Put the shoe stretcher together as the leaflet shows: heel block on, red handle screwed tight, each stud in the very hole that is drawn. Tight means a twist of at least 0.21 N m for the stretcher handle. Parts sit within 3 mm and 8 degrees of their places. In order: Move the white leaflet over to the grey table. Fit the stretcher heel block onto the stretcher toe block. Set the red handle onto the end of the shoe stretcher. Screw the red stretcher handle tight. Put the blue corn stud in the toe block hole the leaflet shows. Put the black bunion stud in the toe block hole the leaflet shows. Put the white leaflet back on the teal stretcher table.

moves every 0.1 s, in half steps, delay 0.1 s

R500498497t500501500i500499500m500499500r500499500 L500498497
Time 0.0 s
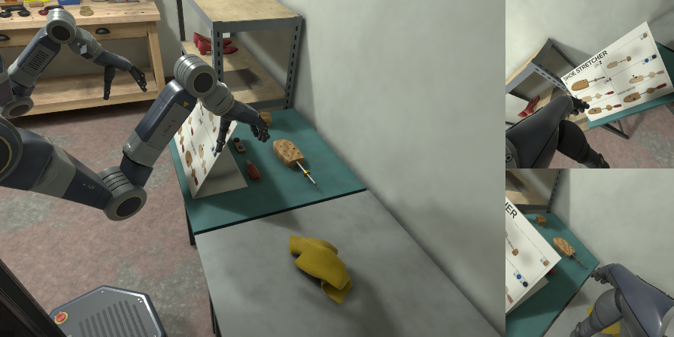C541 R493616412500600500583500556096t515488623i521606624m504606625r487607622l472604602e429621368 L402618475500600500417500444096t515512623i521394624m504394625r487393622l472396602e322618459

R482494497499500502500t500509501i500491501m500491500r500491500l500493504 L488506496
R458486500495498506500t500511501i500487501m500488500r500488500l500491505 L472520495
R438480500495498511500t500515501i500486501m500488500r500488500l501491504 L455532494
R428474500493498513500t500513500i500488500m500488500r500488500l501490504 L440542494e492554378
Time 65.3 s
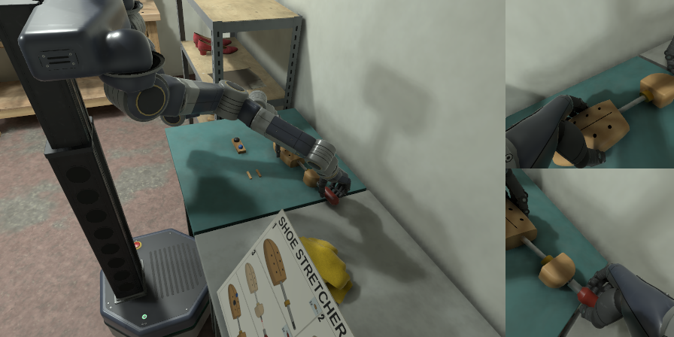C541 R567680432495600499582505557025t515528624i520568626m504568625r488565622l473566609e484608449 L540681487510597476408500461076t515497624i521406625m504406625r487408621l472408608e433646497

Rt500498500i500502500m500502500r500502500l500502500
Rt500497500i500503500m500504500r500504500l500504500
Rt500497500i500504500m500505500r500504500l500505500
Rt500492500i500507500m500507501r500510500l500511500
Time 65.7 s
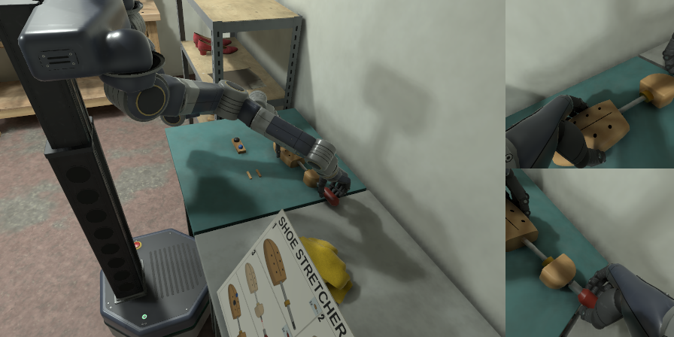C541 R567680433495600499582505557031t514524624i520571626m504570625r488568622l473568609e484608450 L540681487510597476408500462076t515497624i521406625m504406625r487408621l472408608e433646497

Rm500505500
Ri501503499m500503500
hold
Rt501500500 Lr501507501l500501500
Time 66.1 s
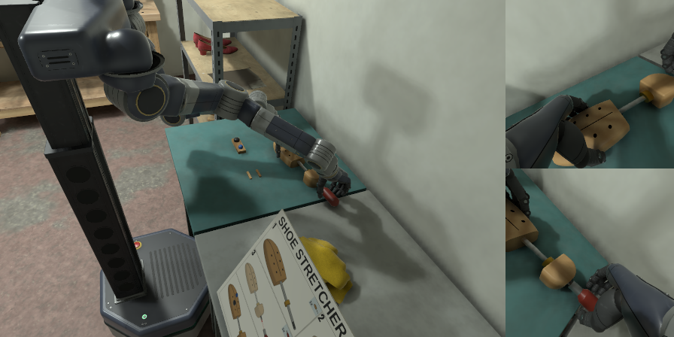C541 R567680433495600499582505557044t515517624i521576625m504576625r488577622l473578609e484608450 L540681487510597477408500462076t515497624i521406625m504406625r487408622l472408608e433646497

hold
R496496499
R494480498503502497500e502486507
R491460496505504493500
R482464491508508486500
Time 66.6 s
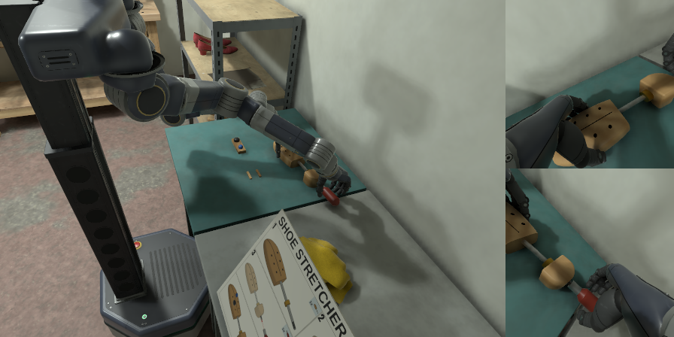C541 R566676432497600501583502556044t515518624i521576625m504576625r488577622l473578609e483606452 L540681487510597477408500462076t516497624i521406625m504406625r487408622l472408608e433646497

R473480487511510478500
R472490484512512475500
R472492484512512475500
R472492484514512475500e468514511
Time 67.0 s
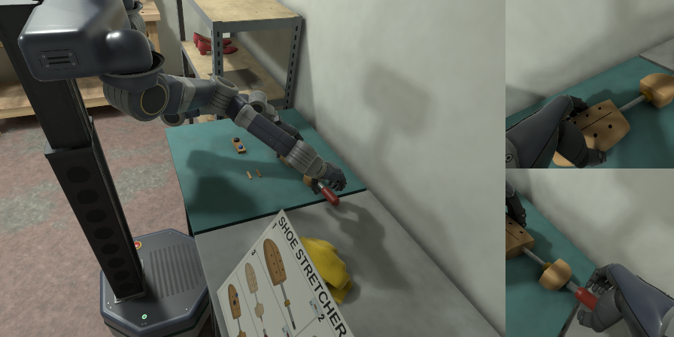C541 R561673429516598509586482548044t515518624i521576625m504576625r488577622l473578609e475609456 L540681487510597477408500462076t516497624i521406625m504406625r487408622l472408608e433646497

R474492485513510477500e473512509
R482496491508506486500
hold
hold
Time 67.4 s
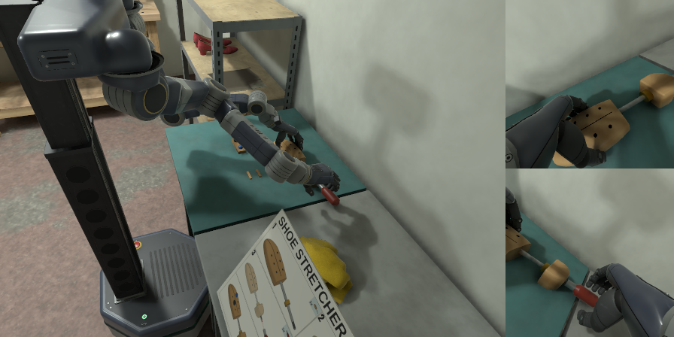C541 R558672428528595514585469542044t515518624i521576625m504576625r488577622l473578609e470611457 L540681487510597477408500462076t516497624i521406626m504406625r487408622l472408608e433646497

hold
hold
Rt512506501i500509500m500504501r500501500
Rt539525494i502529497m500516503r499511501l499503499
